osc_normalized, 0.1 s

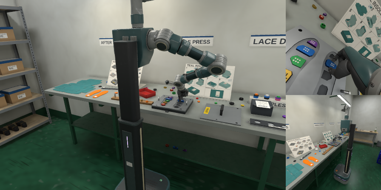R 391 -182 39, 1 0 -100, 100 -2 1, 9, tips 15 30 123, 15 64 125, 7 45 63, -10 42 56, -22 41 51. Base. Camera -922 -566 603, 81 46 -35, 48 -88 -4

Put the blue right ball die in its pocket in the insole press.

[0.000, 0.000, 0.000, 0.000, 0.000, 0.000, 0.79, -0.006, -0.038, 0.007, -0.006, 0.038, 0.006, 0.000, 0.000, 0.000, 0.000, 0.000, 0.000, 0.000, 0.000, 0.000, 0.000, 0.000, 0.000]
